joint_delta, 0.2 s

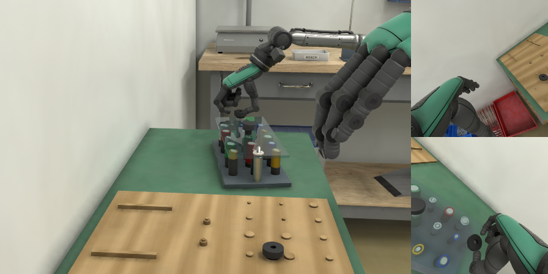R joints 40 91 -24 96 88 -56 5, 537 -491 897, 0 -1 -100, 100 3 0, 22, tips 16 19 106, 17 68 106, 6 43 74, -10 40 66, -22 40 60. L joints 108 79 -52 122 88 -99 41, 441 295 1094, 0 1 -100, -100 1 0, 96, tips 15 12 123, 21 -106 124, 4 -106 125, -13 -107 122, -28 -104 102. Torso joints 161. Base. Camera 603 703 1227, 1 -95 -31, -100 -1 1

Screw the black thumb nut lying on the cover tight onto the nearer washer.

R500493503526474495534500t501503500i499504501m500500500r500500500l500500500 L499500499498499502498500 B500500499
